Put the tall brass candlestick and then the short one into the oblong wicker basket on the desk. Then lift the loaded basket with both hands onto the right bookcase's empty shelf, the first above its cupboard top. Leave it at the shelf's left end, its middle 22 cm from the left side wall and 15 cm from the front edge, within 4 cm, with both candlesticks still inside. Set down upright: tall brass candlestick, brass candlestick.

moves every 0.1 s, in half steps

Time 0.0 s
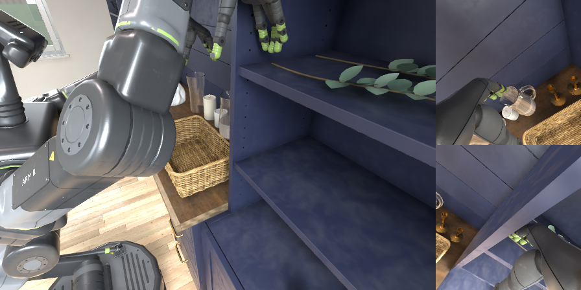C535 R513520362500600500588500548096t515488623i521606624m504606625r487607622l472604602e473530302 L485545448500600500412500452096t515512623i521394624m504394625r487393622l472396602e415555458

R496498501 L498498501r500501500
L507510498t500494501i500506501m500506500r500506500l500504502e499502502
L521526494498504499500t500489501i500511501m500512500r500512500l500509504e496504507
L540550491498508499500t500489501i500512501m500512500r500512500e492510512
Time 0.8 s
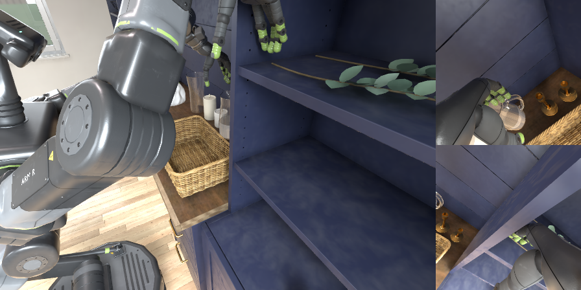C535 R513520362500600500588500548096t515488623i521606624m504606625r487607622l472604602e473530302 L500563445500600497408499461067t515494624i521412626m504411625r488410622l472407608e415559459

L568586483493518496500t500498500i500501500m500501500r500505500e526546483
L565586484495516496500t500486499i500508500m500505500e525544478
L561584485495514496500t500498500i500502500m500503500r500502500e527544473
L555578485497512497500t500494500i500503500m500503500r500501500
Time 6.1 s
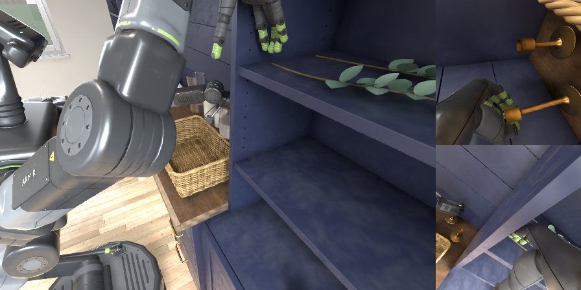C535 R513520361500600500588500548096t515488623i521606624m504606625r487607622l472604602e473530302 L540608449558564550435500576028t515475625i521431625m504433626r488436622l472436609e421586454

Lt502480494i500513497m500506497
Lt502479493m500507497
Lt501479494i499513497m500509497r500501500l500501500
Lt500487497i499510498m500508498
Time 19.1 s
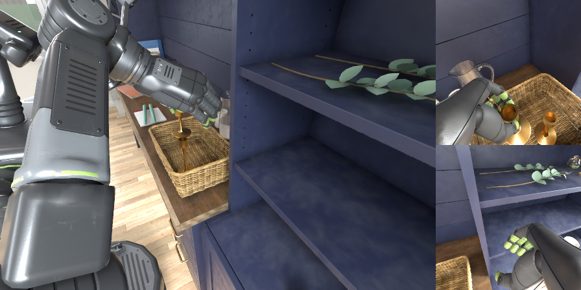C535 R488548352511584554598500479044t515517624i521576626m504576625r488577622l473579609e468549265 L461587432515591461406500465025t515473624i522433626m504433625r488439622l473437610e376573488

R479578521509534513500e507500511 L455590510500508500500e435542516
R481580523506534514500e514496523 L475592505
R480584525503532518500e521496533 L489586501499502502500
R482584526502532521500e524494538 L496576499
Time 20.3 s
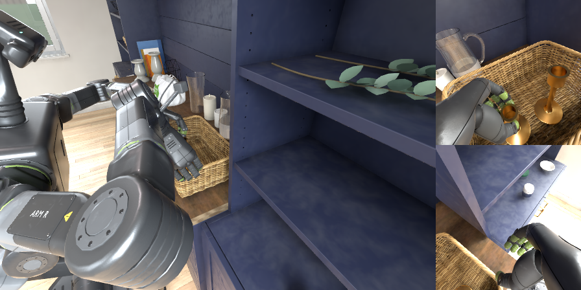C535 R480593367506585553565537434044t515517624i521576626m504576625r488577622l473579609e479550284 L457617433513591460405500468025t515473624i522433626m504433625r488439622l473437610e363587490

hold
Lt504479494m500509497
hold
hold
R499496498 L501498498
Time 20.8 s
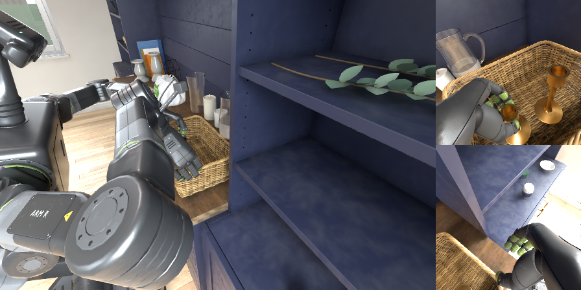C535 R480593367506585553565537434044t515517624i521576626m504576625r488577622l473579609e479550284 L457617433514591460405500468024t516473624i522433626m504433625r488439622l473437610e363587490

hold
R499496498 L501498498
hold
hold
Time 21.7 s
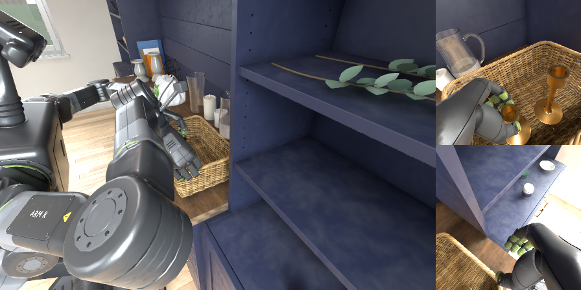C535 R480593367506585553565537434044t515517624i521576626m504576625r488577622l473579609e479550284 L457617433514591460405500468027t516475625i522432626m504433625r488439622l473437610e363587490

Lt500501499i500498499m500497499r500497500l500497500
Lt500502500i500497500m500497500r500496500l500496500
Lt500508500i500492500m500492500r500487500l500488500
Lt499509500i500492500m500492500r500487500l500485500
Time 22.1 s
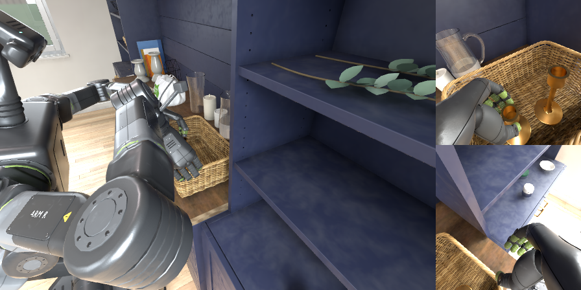C535 R480593367506585553565537434044t515517624i521576626m504576625r488577622l473579609e479550284 L457617433514591460405500468035t516478624i522428626m504428625r488433622l473431610e363587490

Lt499507500i499494500m500494500r500489500l500489499
Lt499503500
hold
hold
Lt500499500
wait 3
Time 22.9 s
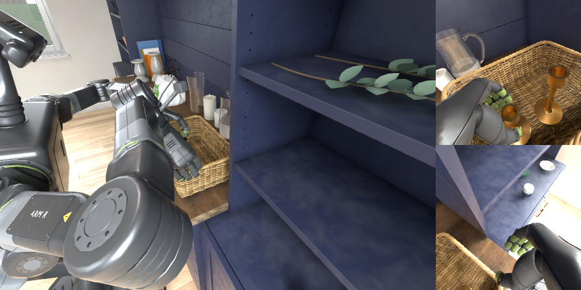C535 R480593367506585553565537434044t515517624i521576626m504576625r488577622l473579609e479550284 L457617433514591460405500468046t515484624i521422626m504423625r488422622l473420609e363587490

R499494498 L499494498
R497484497e504502501 L497484497501500498500e499502496
R496472499e503500503 L497470497e497498491
R496462499e501488504 L496460499e495486488
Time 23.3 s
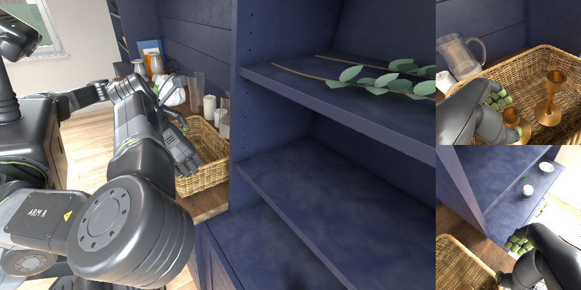C535 R480589367506585553565537434044t515517624i521576626m504576625r488577622l473579609e479550284 L457613433514591460405501468046t515484624i521422626m504423625r488422622l473420609e363587490

R497454497e498480501 L498454499e498476487
R496446499e496472501 L498448499e498470487
R498444499e493468502 L499444498e498466487
R498450499501500498500e494468500 L499448498e498464487
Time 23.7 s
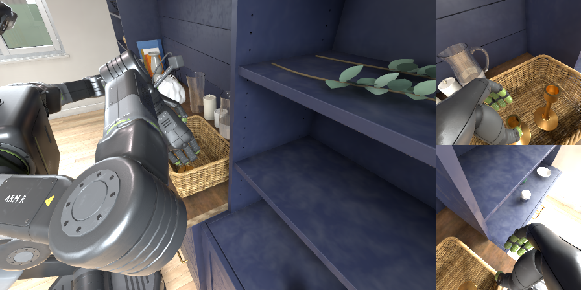C535 R479578367506585553565537434044t515517624i521576626m504576625r488577622l473579609e478544285 L457602433514591460405501468046t515484624i521422626m504423625r488422622l473420609e362581487

R500454500e492466500 L500454500e495464488
R498452499e492462500 L500452500e495462488
R498452499e492462500 L498454499e495462488
R498454499e492462498 L498454499e497462491
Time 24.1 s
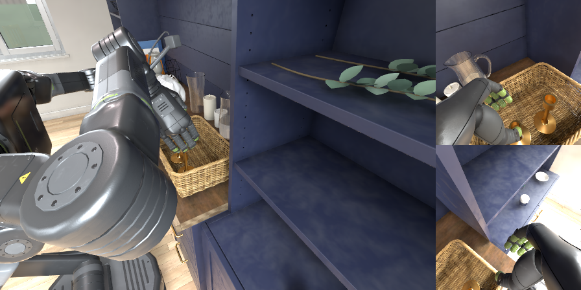C535 R479568367507585553565536434044t515517624i521576626m504576625r488577622l473579609e476536285 L457592433514591460405501468046t515484624i521422626m504423625r488422622l473420609e361573484

R500458500e494466498 L498456499e497464491
R500458500e494466498 L499458498e497464491
R499456498500500500500e494464498 L500456500e497464491
R499456498e494462498 L500456500e498464491
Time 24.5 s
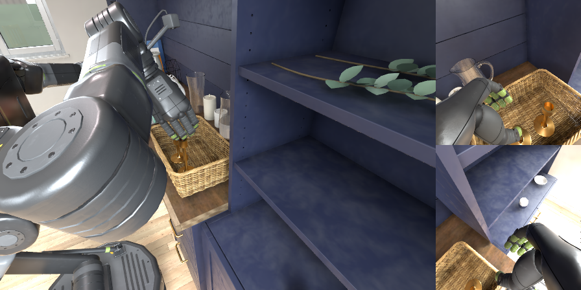C535 R479560367506585553565537434044t515517624i521576626m504576625r488577622l473579609e475529285 L457583433514591460405501468046t515484624i521422626m504423625r488422622l473420609e361565482

R498458499e496466501 L498458499e498466491
R498456499500500500500e496466501 L498458499e498466491
R498456499e498466501 L498456499e500466492
R498458499e498468501 L499458498e500468492
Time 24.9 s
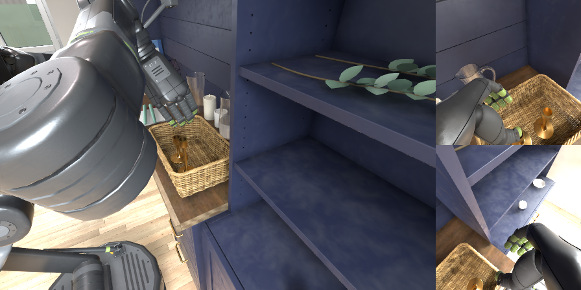C535 R480551367506585553565537434044t515517624i521576626m504576625r488577622l473579609e474521285 L457575433514591460405500468046t515484624i521422626m504423625r488422622l473420609e360558481

R500458500e498468501 L499456498e500468492
R500458500e499468502 L498460499e500470492
R498464499499500502500e499472502 L498464499e500474492
R498474499e500478500 L498474499e499480489
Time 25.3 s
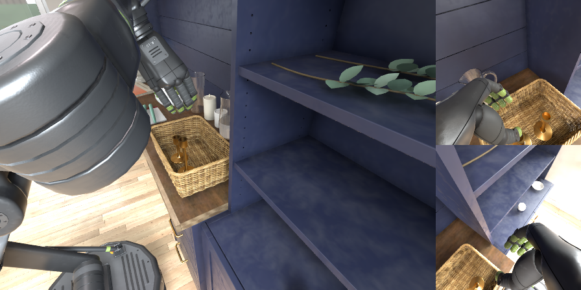C535 R480543367505585553565537434044t515517624i521576626m504576625r488577622l473579609e474515285 L457567433514591460405500468046t515484624i521422626m504423625r488422622l473420609e360552479

R499486498e502492501 L498484499e500494492
Re502502501 Le502504494
L499500498
L499494498500500500500
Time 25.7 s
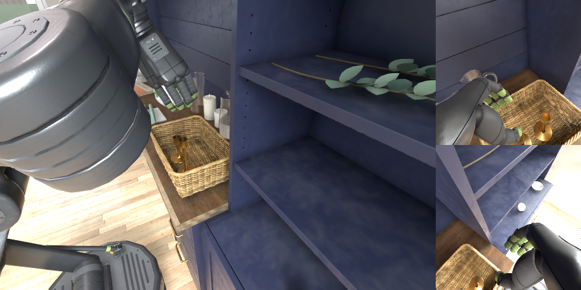C535 R480543367505585553565537434044t515517624i521576626m504576625r488577622l473579609e474514286 L457567433514591460405500468046t515484624i521422626m504423625r488422622l473420609e360552478

hold
L498496499
R494518500502516513500e499494502 L496500501
R485558502508544538500e496478499 L490506499503502497500
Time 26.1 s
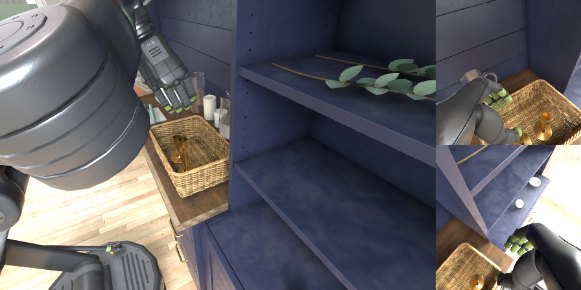C535 R479546367504585553557542429044t515517624i521576626m504576625r488577622l473579609e474514286 L457567433514591460405500468046t515484624i521422626m504423625r488422622l473420609e360552478

R479590502514564558500e496494484 L484510499504502495500
R475600499520568564500e496530470 L482512499504502493500
R472604496525564562500 L480516498504502493500
R471602493529558559500e487584446 L480518498504502493500
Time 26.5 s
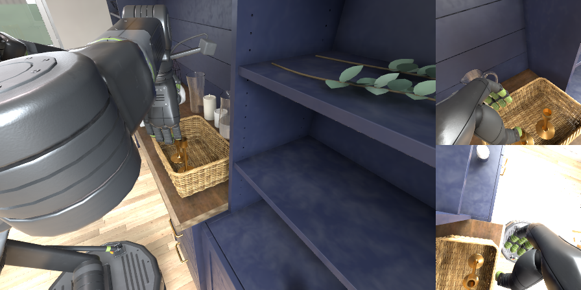C535 R474567368496575566496566425044t515517624i521576626m504576625r488577622l473579609e473518281 L453570434518591463405506469046t515484624i521422626m504423625r488422622l473420609e355553478

R473592492530550555500 L480518498504504493500
R473584492527542556500 L477520499506504493500
R475570493524534559500 L475524499507504492500
R479554494521528563500 L475524499507504492500
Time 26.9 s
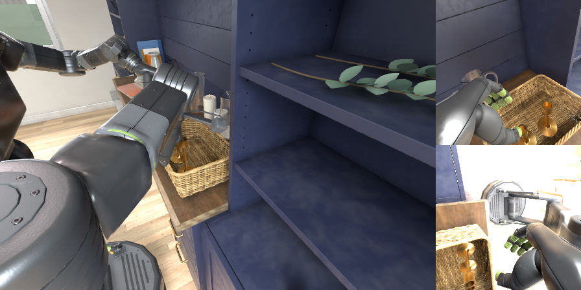C535 R468583367490558581448566446044t515517624i521576626m504576625r488577622l473579609e468533270 L449575434522591466405513472046t515484624i521422626m504423625r488422622l473420609e348554479

R481542492519524568500 L475526499507504490500
R483528493520524575500 L475526499507504490500
R485514494520528579500 L475526501507502490500
R485504494519534583500 L475526499505504489500
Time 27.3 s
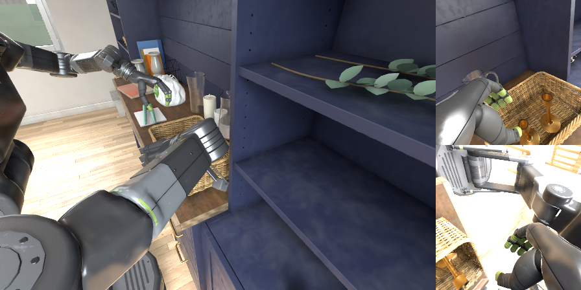C535 R465588367481538591411533468044t515517624i521576626m504576625r488577622l473579609e464542265 L444581434528591470405521475046t515484624i521422626m504423625r488422622l473420609e339555478

R485496495517544584500 L475528499505504489500
R483490501511552583500 L477528499507504490500
R480488504503558576500 L477528499507504490500
R478488510494566569500 L477528499507504490500
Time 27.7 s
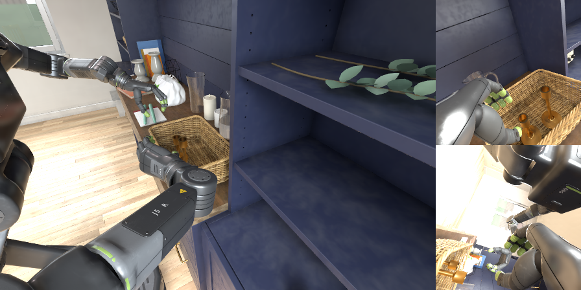C535 R462586367501526596403478507044t515517624i521576626m504576625r488577622l473579609e457549258 L440588434534590474407529480046t515484624i521422626m504423625r488422622l473420609e331556477

R478492517485570564500e463486447 L479528500507504490500
R479496523475572562500e469484457 L481530501507504490500
R481502530471570562500 L482530499507504490500
R482508534471568562500 L484528499507504490500
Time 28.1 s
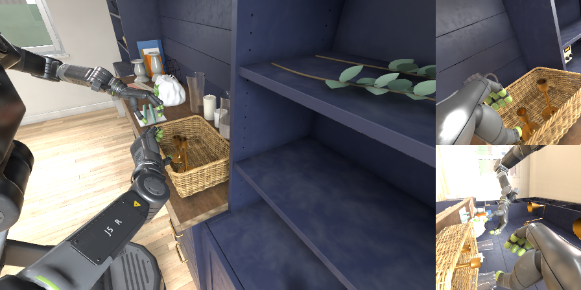C535 R460587372531550581438446557044t515517624i521576626m504576625r488577622l473579609e450547249 L436594434540589477409538484046t515484624i521422626m504423625r488422622l473420609e324558476

R483516535475562563500 L485528500507504490500
R483522535479556565500 L489528501507504490500
R488524534488550561500 L489526501507504490500
R492526533496550562500e414636543 L490524499507502490500
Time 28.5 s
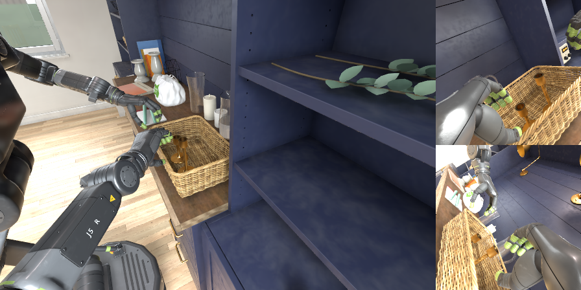C535 R458594378530574561492439579044t515517624i521576626m504576625r488577622l473579609e440566252 L434599434546586481411545489046t515484624i521422626m504423625r488422622l473420609e319560473

R497530530502548557500e406624551 L490524499507502492500
R498530527508544550500e400610556 L492522500505504491500
R499532525511540541500e395594559 L492522500504504493500
R499534523513536533500 L494522498504502495500
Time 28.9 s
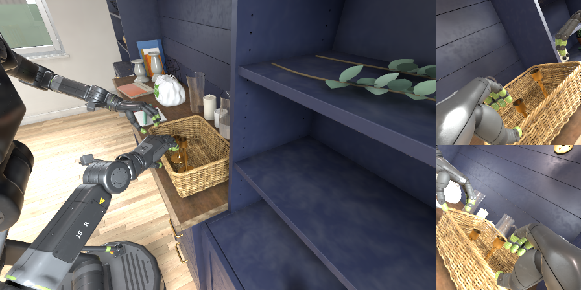C535 R456601384520579557537440571044t515517624i521576626m504576625r488577622l473579609e420589263 L432604434551584483414551493046t515484624i521422626m504423625r488422622l473420609e315564470

R500530521512532524500 L496518499503500497500
R499530516511528518500 L496518499
R500528513507522511500 L498516499
R501524511505518506500 L500512500
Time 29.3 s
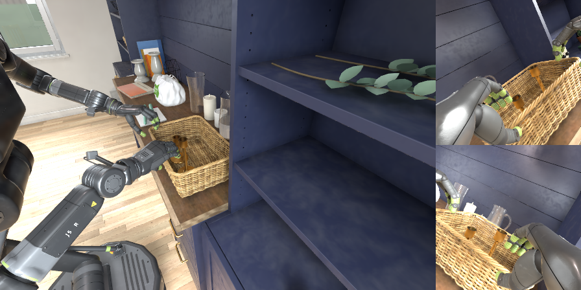C535 R456607387521578559556441558044t515517624i521576626m504576625r488577622l473579609e401599274 L431608434552584484415552493046t515484624i521422626m504423625r488422622l473420609e313567467

R503518509503514503500 L501508498
L501504498
R502502501500502500500
hold
hold
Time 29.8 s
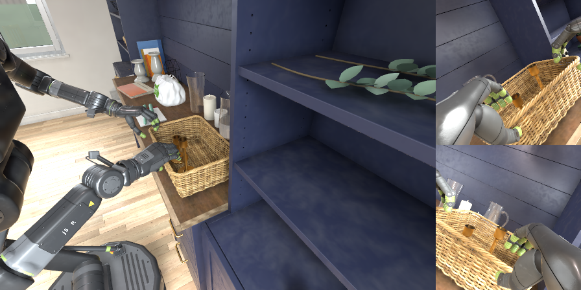C535 R456609388524577559559441555044t515517624i521576626m504576625r488577622l473579609e395601278 L431609434552584484415552493046t515484624i521422626m504423625r488422622l473420609e313567466

hold
hold
R504500501 L504500501
R506500502 L506500502
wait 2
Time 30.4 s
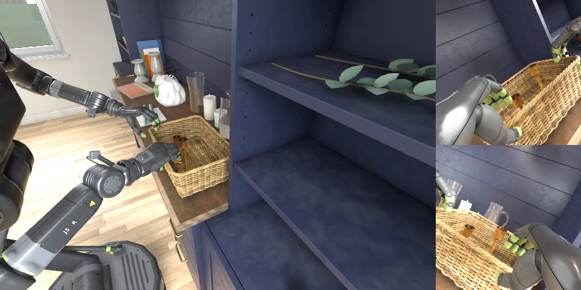C535 R457609388524577559559440555044t515517624i521576626m504576625r488577622l473579609e395601278 L431609434552584484415552493046t515484624i521422626m504423625r488422622l473420609e313567467

hold
R506518500t500505500i500495500m500495500r500495500l500494500 L506518500t500495500i500506500m500505500r500505500l500506500
R510538503 L510538503
R510550503t500505500i500494500m500495500r500495500l500494500 L510550503t500495500i500506500r500505500l500506500
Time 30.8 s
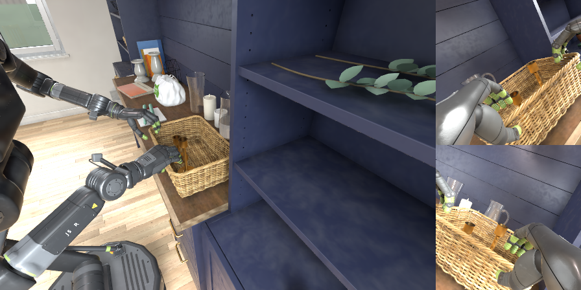C535 R457613388524577559559441555037t515520624i521572626m504573625r488573622l472574609e395601279 L432613434552584484415551493039t515481624i521427626m504426625r488425622l472424609e314570465

R508548502t500504500i500494500m500495500r500495500l500495500 L508550502t500496500i500506500m500504500r500506500l500506500
R504540501t500504500i500494500m500495500r500495500l500495500 L504542499t500496500i500506500m500504500r500505500l500506500
R502528499t500504500i500494500m500495500r500495500l500495500 L502530499t500496500i500506500m500504500r500506500l500505500
R501514498t500504500i500494500m500495500r500495500l500495500 L501514498t500496500i500506500m500504500r500506500l500505500
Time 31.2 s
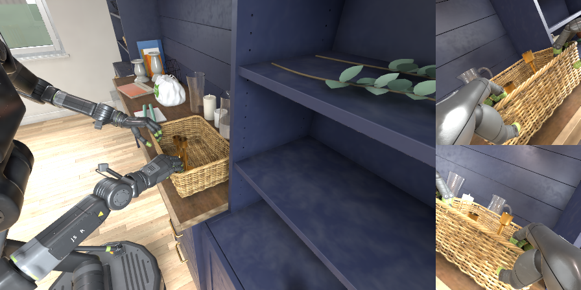C535 R458621389524577559559440555026t515525624i521565626m504567625r488567622l472569609e395601279 L433622434552584483415552493029t515476624i521434626m504431625r488432622l472431609e314575461

Rt500504500i500494500m500495500r500495500l500495500 Lt500495500i500506500m500504500r500506500l500505500
R502500501t500505500i500494500m500495500r500495500l500495500 Lt500495500i500506500m500504501r500506500l500505500
Rt500505500i500494500m500495500r500495500l500495500 Lt500495500i500507500m500504501r500506500l500505500
Rt500505500i500500499m500495500r500495500l500495500 Lt500495500i500502499m500505500r500506500l500504500
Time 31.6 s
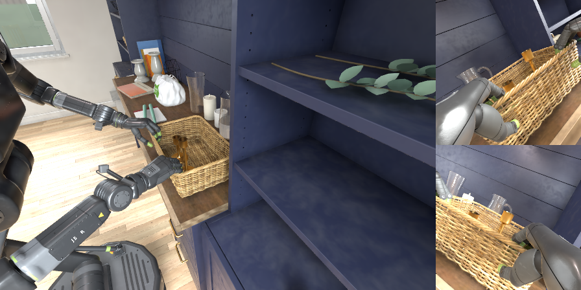C535 R458622389524577559559440555016t516529625i521560626m504562625r488562622l472563609e395601279 L433622434552584484415552493020t516471625i521439626m504435626r488438622l472436609e314575461

Rt499500500m500495500r500495500l500495500 Lt499495500m500506499r500506500l500505500
Rm500495500r500494500l500495500 L500500500t499495500i500500499m500506499r500506500l500504500
Rm500495500r500494500l501500500 Lt500495500m500505500r500506500l500505500
Ri500501501m500495500r500494500l500501500 Lt500500499m500505500l500505500
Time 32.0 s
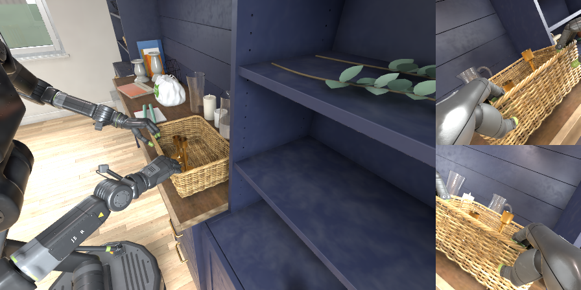C535 R458622389523578559559441555013t515530625i521560625m504555625r488555622l472557609e395601279 L433622435552584484415551493010t515466625i521439626m504442625r488447622l472443609e314575461

Rt500508498i500498500m500499499r500499500l500499500 Lm500505500l501504500
Rt502519495i500492498m500497498r500500499l500499500 Lm500505500
Rt502519494 Lt500493499i500504499m500501500r500499500l501500500
Rt502520493i499492497m500497498l500499500 Lt501482495i500510497m501502498l500499500
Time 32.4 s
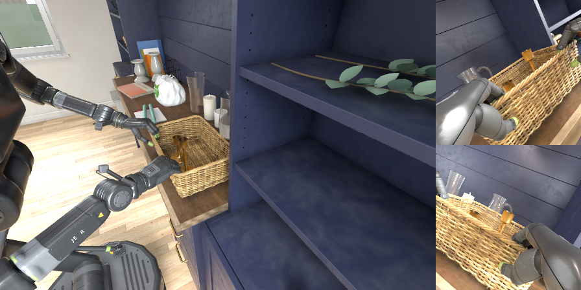C535 R458622389523578558559441555006t516534624i521558625m504552624r488553621l473558609e395601279 L433622435552584484415551493008t515466624i521439626m504447625r488449622l473446609e314575461

Rt502522491i499490496m500496498r500499500
Rt502523491l500498499 Lt501483494i499511496m500502498
Rt502526489i500489495m501495497l500497499 Lt501481492i499513495m500503498
Rt502529487i500487495m501494497 Lt502478491i499515495m500505498
Rt503532485i499485494m501493496l500499500 Lt502475489i499516494m500505497
L504496499t502473487i499518493m500506497
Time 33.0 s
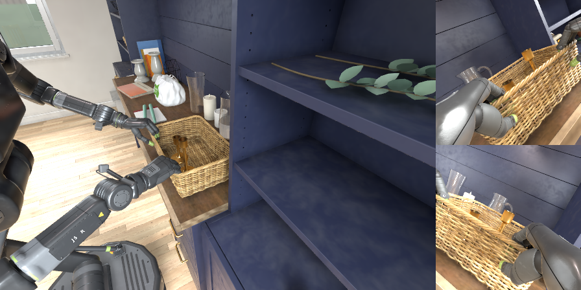C535 R458622389523578558559441556004t516536624i520558624m505551624r488552621l473556609e395601279 L432622435552584484414551493003t516462623i521440626m504448624r488448622l473445609e314575461

Lt503470485i499520492m501507497
Rt502531485 L504496499t502471485
Lt502470485i499521491m501508496r500501500l500502500
hold
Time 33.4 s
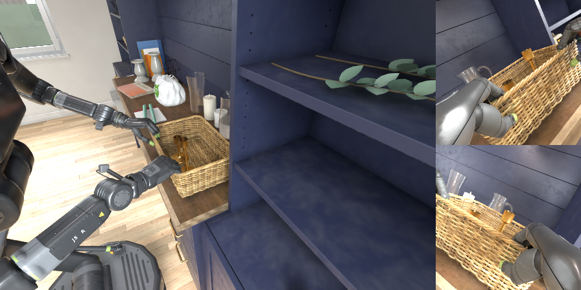C535 R458622389523578558559441556003t516536623i519558624m505552624r488552621l473556609e395601279 L433622435551584484414551493002t517461623i519440625m505447625r488448622l472446609e314575461

hold
R501484496506500493500 L501480496504500493500
R498468493510500486500 L498466493508500486500
R491456487511500483500t501528488i501487495m500493497l499499500 L490458485509500484500
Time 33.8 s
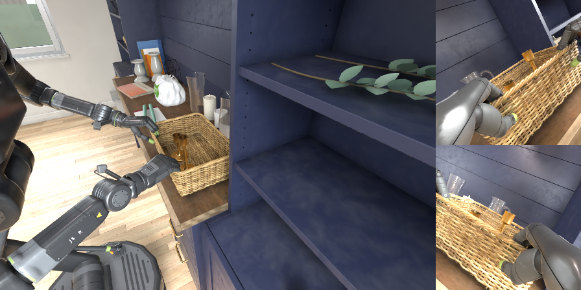C535 R458619388527575560556437554004t516536624i519558624m505551624r488552621l473556609e394601278 L433618434556582486417556495002t517461623i517441625m504448625r488449622l472447609e312576459

R485454481511500484500t501529487i501486495 L485452479509502484500t500471486
R483462478509500490500t501531485i501485494m500493496 L483460478
R487472481l499499500 L487474481
R493484489 L493486488e491500495
